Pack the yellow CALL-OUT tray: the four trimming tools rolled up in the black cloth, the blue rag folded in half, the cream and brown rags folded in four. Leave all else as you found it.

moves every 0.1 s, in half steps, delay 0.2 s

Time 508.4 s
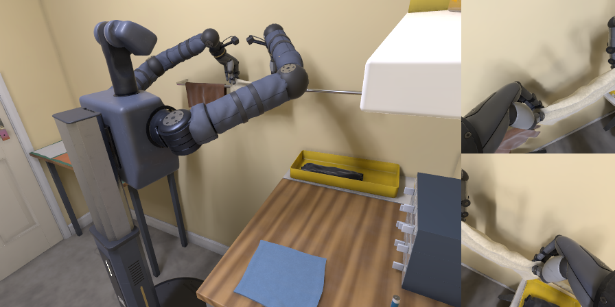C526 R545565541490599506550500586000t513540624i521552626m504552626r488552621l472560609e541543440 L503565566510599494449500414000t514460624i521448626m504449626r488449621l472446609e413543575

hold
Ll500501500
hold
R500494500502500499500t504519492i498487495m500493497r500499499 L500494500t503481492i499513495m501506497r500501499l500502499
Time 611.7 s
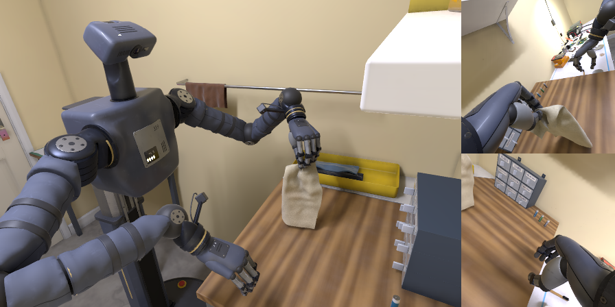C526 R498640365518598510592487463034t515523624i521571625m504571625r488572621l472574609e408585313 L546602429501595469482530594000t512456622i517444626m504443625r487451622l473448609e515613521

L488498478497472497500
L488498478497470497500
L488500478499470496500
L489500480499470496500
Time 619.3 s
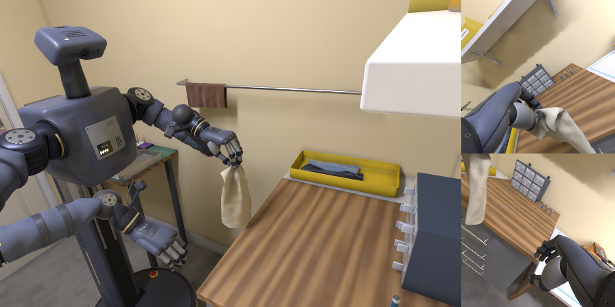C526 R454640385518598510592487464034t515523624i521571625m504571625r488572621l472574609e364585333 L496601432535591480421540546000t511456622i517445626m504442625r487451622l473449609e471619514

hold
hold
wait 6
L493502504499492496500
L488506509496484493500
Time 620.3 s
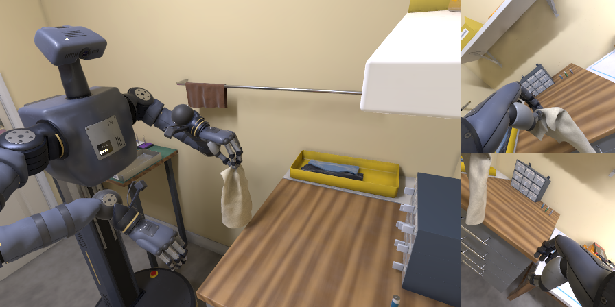C526 R454640385518598510592487464034t515523624i521571625m504571625r488572621l472574609e364585333 L496601432535591480421540546000t511456622i517445626m504442625r487451622l473449609e471619514

L488510509496480491500
L489512507496480491500
L493514506496480491500
L497516505497480490500
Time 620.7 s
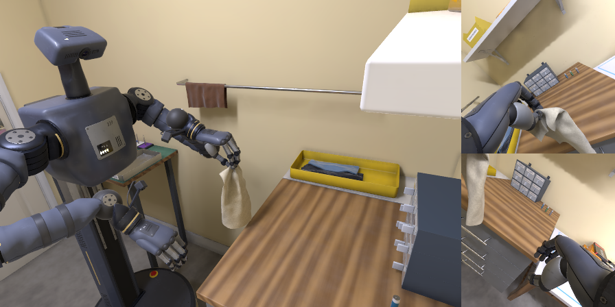C526 R454640385518598510592487464034t515523624i521571625m504571625r488572621l472574609e364585333 L494602434541589481419545537000t511456622i517445626m504442625r487451622l473449609e470621513

L501518502498480492500
L502522501498480492500
L504526501500480492500
L506528500500480492500
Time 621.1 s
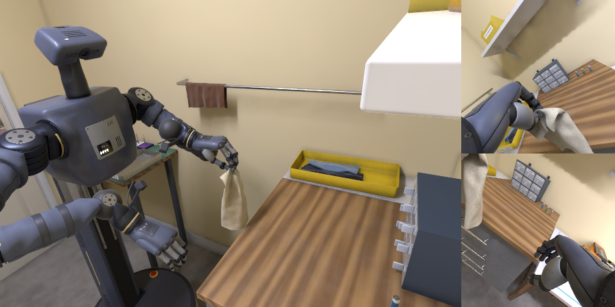C526 R454640385518598510592487464034t515523624i521571625m504571625r488572621l472574609e364585333 L494605435549586486418551523000t511456622i517445626m504442625r487451622l473449609e468623511

L506528498498480494500
L507526496499484496500e482518486
L511524493499488498500e476522486
L513524493500492500500e479518491
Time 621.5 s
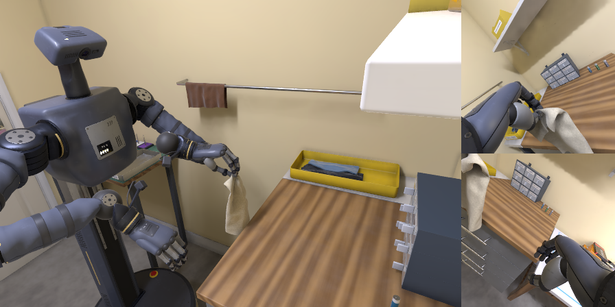C526 R454640385518598510592487464034t515523624i521571625m504571625r488572621l472574609e364585333 L495611435556583493418556510000t511456622i517445626m504442625r487451622l473449609e465626509

L516524490501494502500e490508494
L520524489501494502500
L524518488499498504500
L526512487500502506500
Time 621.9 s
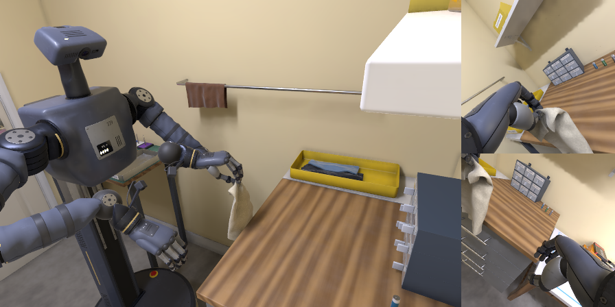C526 R454640385518598510592487464034t515523624i521571625m504571625r488572621l472574609e364585333 L498616433556583497417556505000t511456622i517445626m504442625r487451622l473449609e461629506

L525508485500504506500e515488500
L525508485500504506500e516484500
L526510487502504506500
L526508487501504504500
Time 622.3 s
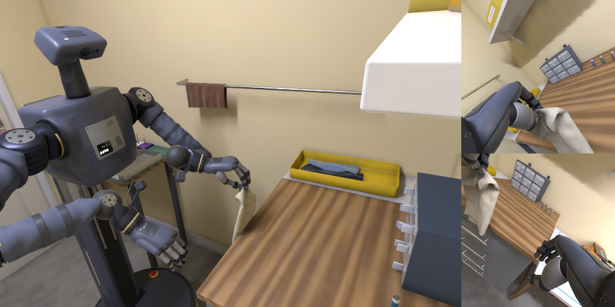C526 R454640385518598510592487464034t515523624i521571625m504571625r488572621l472574609e364585333 L503620430553585497415553505000t511456622i517445626m504442625r487451622l473449609e462628505

L524510488499506504500
L524510488499506504500
L526512487501506504500
L526510487501508504500
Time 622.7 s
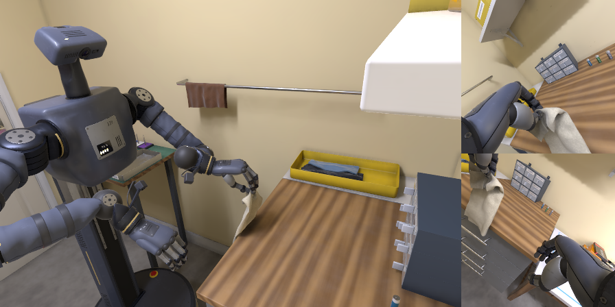C526 R454640385518598510592487464034t515523624i521571625m504571625r488572621l472574609e364585333 L509622427549587496413550508000t511456622i517445626m504442625r487451622l473449609e464627505

L523512486499508504500
L522510488499506504500
L513506493
L504502499500502500500
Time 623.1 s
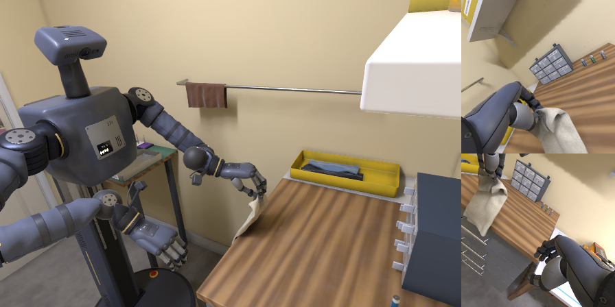C526 R454640385518598510592487464034t515523624i521571625m504571625r488572621l472574609e364585333 L514625424546589494412546513000t511456622i517445626m504442625r487451622l473449609e464626505

L500500500
hold
hold
hold
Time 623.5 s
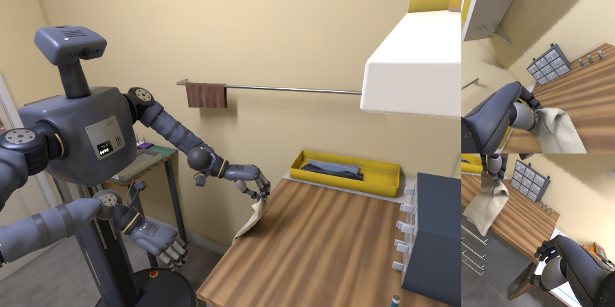C526 R454640385518598510592487464034t515523624i521571625m504571625r488572621l472574609e364585333 L516626423545589493412546514000t511456622i517445626m504442625r487451622l473449609e465625505

L498498501
hold
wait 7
L509504496501502502500
L518510491501504504500
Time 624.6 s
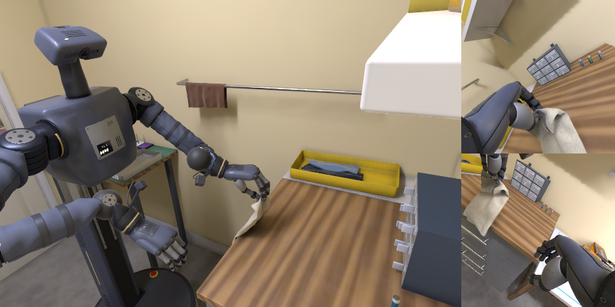C526 R454640385518598510592487464034t515523624i521571625m504571625r488572621l472574609e364585333 L516626423545589493412546514000t511456622i517445626m504442625r487451622l473449609e465625505

L522512488501506502500
L522512488499506502500
L520512491499506504500e509492504
L520512491501506504500
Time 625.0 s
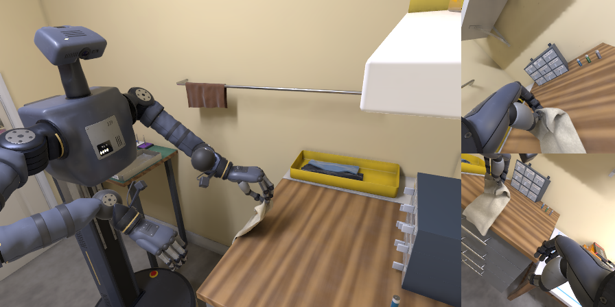C526 R454640385518598510592487464034t515523624i521571625m504571625r488572621l472574609e364585333 L519627421543590492412544517000t511456622i517445626m504442625r487451622l473449609e465625504

L520514491501506502500
L520514489501508502500
L518514489501506502500
L518514489501506504500
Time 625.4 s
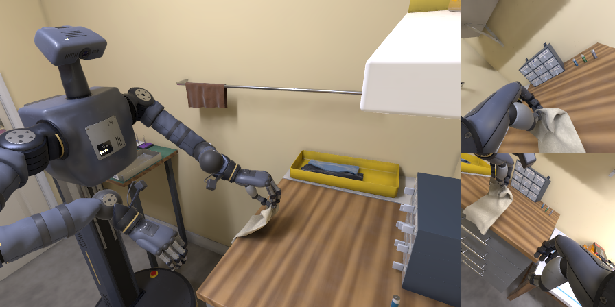C526 R454640385518598510592487464034t515523624i521571625m504571625r488572621l472574609e364586333 L523630419541591490412542521000t511456622i517445626m504442625r487451622l473449609e467623504

L518514489501506504500
L518516491501504504500
L518518491501504504500
L518516491501506502500
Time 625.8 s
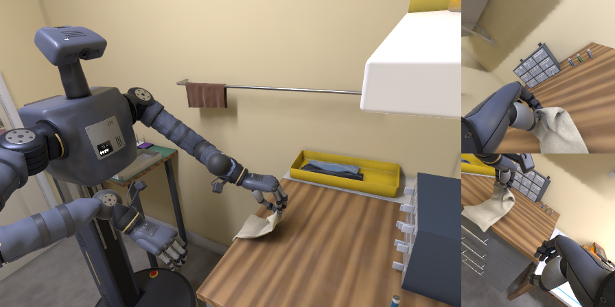C526 R454640385518598510592487464034t515523624i521571625m504571625r488572621l472574609e364585333 L527634416538592489412539526000t511456622i517445626m504442625r487451622l473449609e468622504

L518516489501506502500
L516516492501506504500
L516518492501504504500
L514518492501504504500
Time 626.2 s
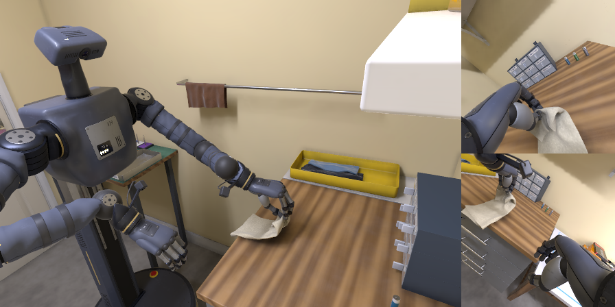C526 R454640385518598510592487464034t515523624i521571625m504571625r488572621l472574609e364586333 L531638414535593489412537530000t511456622i517445626m504442625r487451622l473449609e468621502

L509510494
hold
L500500500
hold
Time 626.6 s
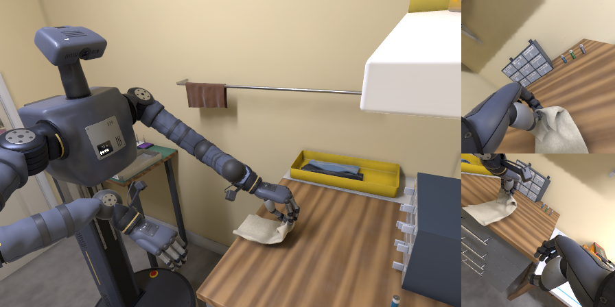C526 R454640385518598510592487464034t515523624i521571625m504571625r488572621l472574609e364586333 L534641413532594489412534532000t511456622i517445626m504442625r487451622l473449609e468620501

hold
hold
L506506498501502504500
L511512495502504506500
L513512493502504508500
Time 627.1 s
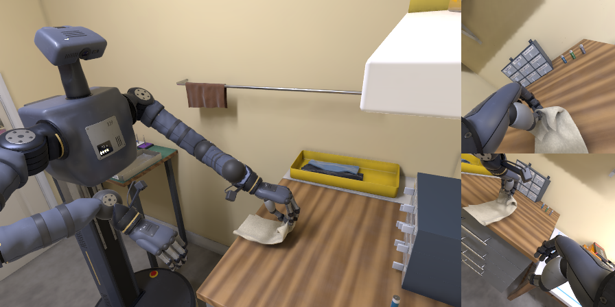C526 R454640385518598510592487464034t515523624i521571625m504571625r488572621l472574609e364586333 L534641412532594489412534533000t511456622i517445626m504442625r487451622l473449609e468620501

L513512493502502508500
L513514493502502508500
L511514493504504507500
L513514493504504509500
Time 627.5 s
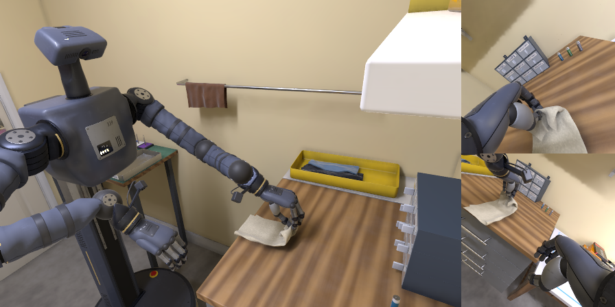C526 R454640385518598510592487464034t515523624i521571625m504571625r488572621l472574609e364586333 L537645411526596490411528535000t511456622i517445626m504442625r487451622l473449609e469618498

L513516495505504511500
L511516495505504511500
L511512493504504509500
L505508497502502508500
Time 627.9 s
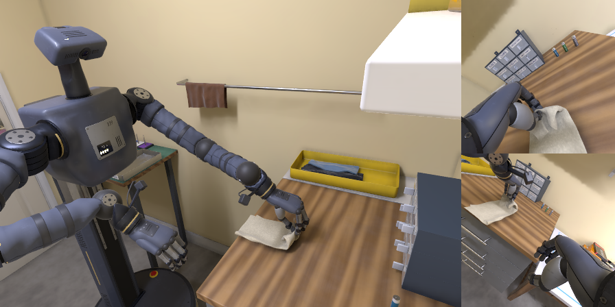C526 R454640385518598510592487464034t515523624i521571625m504571625r488572621l472574609e364586333 L540648410518598492410520539000t511456622i517445626m504442625r487451622l473449609e470616494

hold
L501500502500500500500
hold
hold
hold
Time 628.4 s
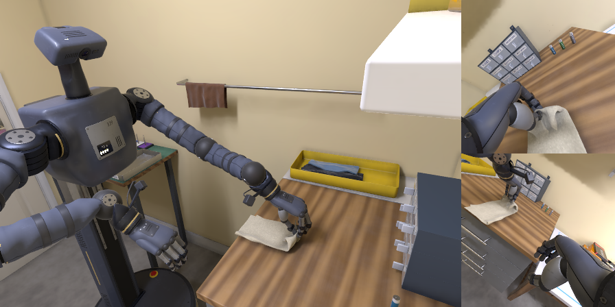C526 R454640385518598510592487464034t515523624i521571625m504571625r488572621l472574609e364586333 L540650409514599493410516540000t511456622i517445626m504442625r487451622l473449609e471613492

L502500499t506482492i503517493r500499500l500499500
L504498499t505492497i503510496m500504498r500495500l499495500
L503496497t503504502i502500499m500500499r500492500l499491500
L503498497t501510502i500495499m500497500r500492500l499491500
L504498499t502512502i500494499m500496500r500492500l500494500
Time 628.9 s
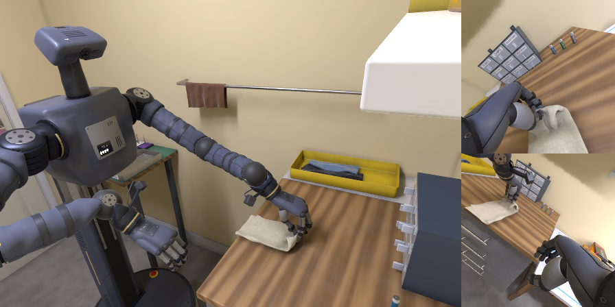C526 R454640385518598510592487464034t515523624i521571625m504571625r488572621l472574609e364586333 L541649409514599493410516540000t514456622i521445626m504443625r487448622l472446609e471613492

L504498499t501509502l501496500
L504498499t500505501i500495501m500497501r500495500l501495500
L504498499t500504500i500495500m500496500r500495500l500494500
L506498498i500497500
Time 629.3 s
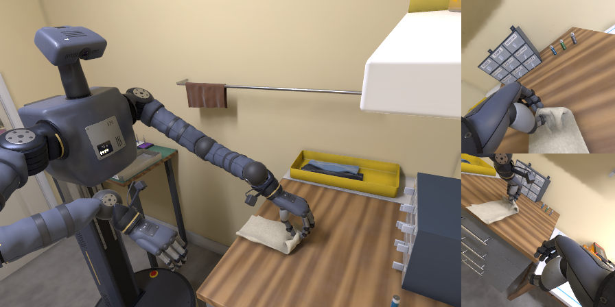C526 R454640385518598510592487464034t515523624i521571625m504571625r488572621l472574609e364586333 L542649408514599493410516540015t515468625i521439625m504439625r487439621l473438609e471612491

L505496497t500502500i500498500m500497500r500497500
Lt500503500i500497500m500497500r500497500l500497500
L502496499t500503500m500497500r500497500
L502488501499502498500i500498500
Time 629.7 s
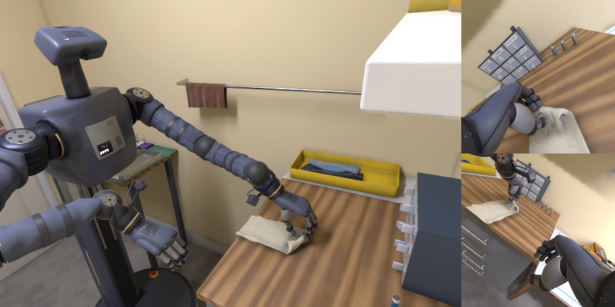C526 R454640385518598510592487464034t515523624i521571625m504571625r488572621l472574609e364586333 L543649408514599493410516540022t515471624i521435625m504435625r487434621l472432609e471611490

L501478502498504499500t500502500i500498500m500498500r500498500l500498500e510492514
L499476502498506499500
L497474503497506497500t500502500i500498500m500498500l500498500
L497474503495504497500r500499500
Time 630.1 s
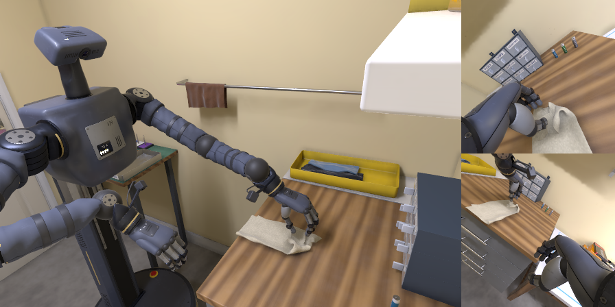C526 R454640385518598510592487464034t515523624i521571625m504571625r488572621l472574609e364585333 L543645408515599492411517542028t515474624i521432625m504432625r487431622l473429609e472610491

L497476503496504499500t500502500r500499500l500499500
L499476502496504499500m500499500r500499500
L498476501498504499500
L499484502
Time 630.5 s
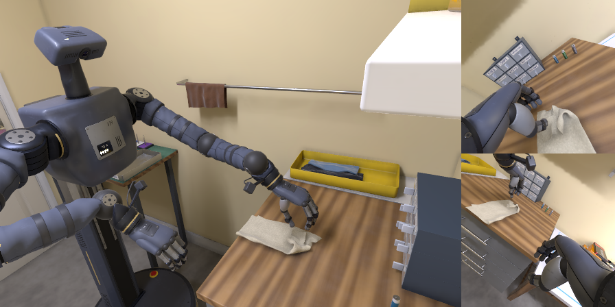C526 R454640385518598510592487464034t515523624i521571625m504571625r488572621l472574609e364585333 L543640408516598489413520545031t515476624i521430625m504430625r487430622l473428609e474610494

hold
hold
hold
R516504521497496497500t500498500i500501500m500501500r500501500l500501500 L486496516495508497500t500502500i500498500m500498500r500498500l500498500
R531510539496494491500t500497500i500502500m500502500r500502500l500502500 L472492534493516496500t500504500i500496500m500497500r500496500l500496500
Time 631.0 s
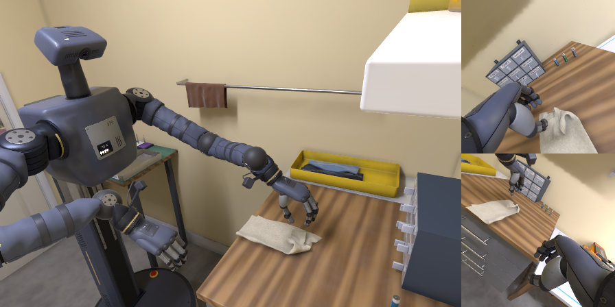C526 R454640385518598510592487464034t515523624i521571625m504571625r488572621l472574609e364585333 L542637409517598488413520546032t515477624i521430625m504429625r487429622l473428609e474610495

R537512548496492491500l500502500 L468494544493520496500m500497500
R537510548496492491500t500498500i500503500m500502500r500503500l500503500 L468494544493520496500t500504500i500496500m500497500r500497500l500496500
R536510544495492489500m500502500r500502500 L467496540493518496500t500502500r500498500
R538512542495492489500t500498500i500502500m500502500r500502500l500502500e551524520 L466498538493516498500t500502500i500498500m500498500r500498500l500498500
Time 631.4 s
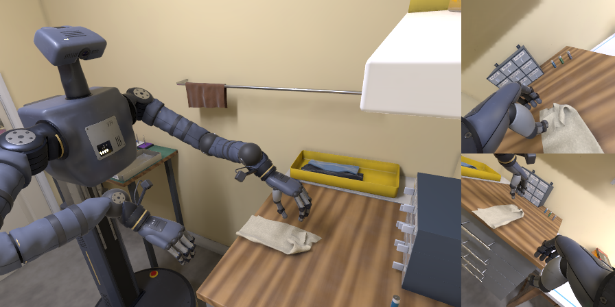C526 R460641391522597508593481468038t515520624i521573625m504573625r488574622l472575609e372590335 L538636414518597482419525553038t515480624i521427625m504427625r487426622l473424609e474614506

R538512542494492491500t500498500 L463502539493514498500
R540510543494492491500t500497500i500502500m500502500r500502500l500502500 L464506543495512497500t500502500i500498500m500498500r500498500l500498500
R542510543496494491500t500498500 L462510545496510499500i500499500
R544510542497494490500t500498500i500502500m500502500r500502500l500502500 L460514546496510499500t500502500i500498500m500498500r500498500
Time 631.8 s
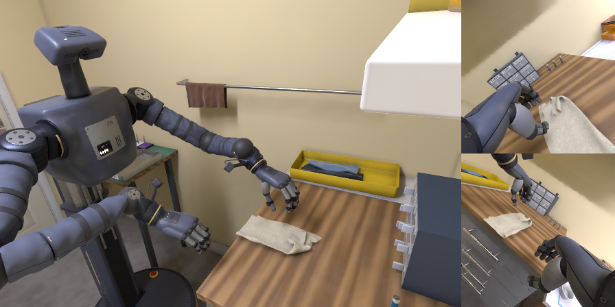C526 R468644401529595506593473474042t515519624i521575625m504575625r488576622l473578609e383596339 L530635422519595475427530561043t515482624i521424625m504424625r487424622l473422609e471619521

R549510545498494492500e552520532 L460518544496510499500
R556508547498496492500t500498500i500502500m500502500r500502500l500502500e557518537 L461520541496510499500t500502500i500498500m500498500r500498500l500498500
R560508546498496492500t500498500r500502500e556516539 L465522540496508499500m500499500
R557510543498496492500t500497500i500503500m500502500r500503500l500502500 L468524537496508499500t501502500i500498500m500498500r500498500
